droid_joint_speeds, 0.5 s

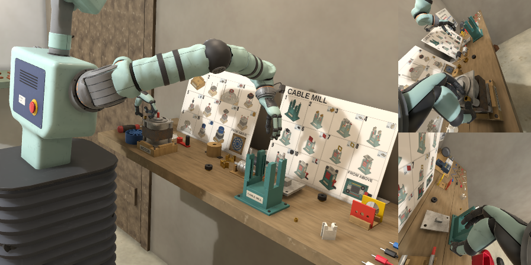R joints 110 62 -119 68 -124 120 -84, 544 -437 177, 0 0 -100, -46 -89 0, 42, tips 13 12 104, 17 66 105, 3 66 105. L joints 52 41 -39 130 -154 101 174, 389 44 127, 0 -1 -100, -57 82 0, 9, tips 15 -24 90, 14 -55 92, 5 -37 63. Torso joints 251. Base. Camera -532 -1280 612, 64 70 -32, 75 -66 6

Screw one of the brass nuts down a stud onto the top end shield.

[0.00, 0.00, 0.00, 0.00, 0.00, 0.00, 0.00, 0.49, 0.000, 0.000, 0.000, 0.000, 0.000, 0.000, 0.000, 0.000, 0.000, 0.00, 0.00, 0.00, 0.00, 0.00, 0.00, 0.00, 0.98, 0.000, -0.008, 0.000, 0.003, 0.014, 0.000, 0.000, 0.000, 0.000, 0.000, 0.000, 0.000, 0.000]
